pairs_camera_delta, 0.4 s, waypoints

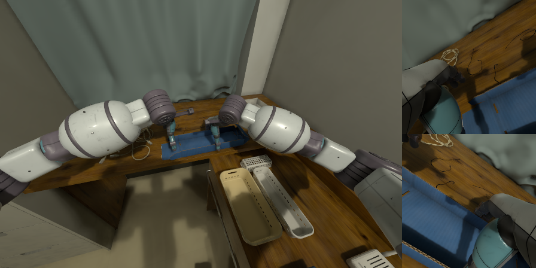R 65 25 714, 1 80 60, -29 -57 77, 119, tips 22 -11 153, 29 137 149, 6 134 153. L -147 11 650, 1 76 65, 35 60 -72, 119, tips 22 26 144, 30 -143 146, 5 -143 147. Base. Head -9 40. Camera 610, 0 -77 -64

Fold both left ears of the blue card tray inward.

R: position x=+0 y=+3 z=+2 rotation rx=-0.5 ry=+0.1 rz=-0.2 thumb thumb_x=+0 thumb_y=-1 thumb_z=-1 index index_x=+0 index_y=+2 index_z=-1 middle middle_x=+0 middle_y=+1 middle_z=+0 | L: position x=+6 y=+35 z=+16 rotation rx=+0.0 ry=+0.6 rz=+0.5 thumb thumb_x=+0 thumb_y=+0 thumb_z=+0 middle middle_x=+0 middle_y=+0 middle_z=+0 | base forward=+0 left=+0 turn_left=+0.0
